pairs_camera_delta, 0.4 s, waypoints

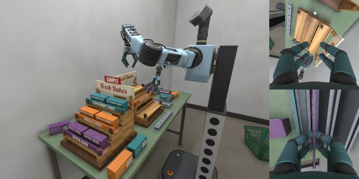R 255 -49 1665, -16 90 40, -82 -34 45, 0, tips 19 -8 130, 19 8 130, -19 8 130, -19 -9 129. L -29 -172 933, 5 85 52, -98 -6 18, 28, tips 19 22 131, 19 -22 131, -19 -22 131, -19 22 131. Base. Camera 532, 0 -95 -31

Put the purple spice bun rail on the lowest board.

R: position x=-15 y=-43 z=-153 rotation rx=+0.3 ry=-0.3 rz=+1.0 grip=-1 thumb thumb_x=+0 thumb_y=+15 thumb_z=-7 index index_x=+0 index_y=-21 index_z=-12 middle middle_x=+0 middle_y=-20 middle_z=-11 ring ring_x=+0 ring_y=+19 ring_z=-11 | L: position x=+0 y=+0 z=+0 rotation rx=+0.1 ry=+0.0 rz=+0.0 grip=-1 thumb thumb_x=+0 thumb_y=+0 thumb_z=+0 index index_x=+0 index_y=+0 index_z=+0 middle middle_x=+0 middle_y=+1 middle_z=+0 ring ring_x=+0 ring_y=+0 ring_z=+0 | base forward=+0 left=+0 turn_left=+0.0
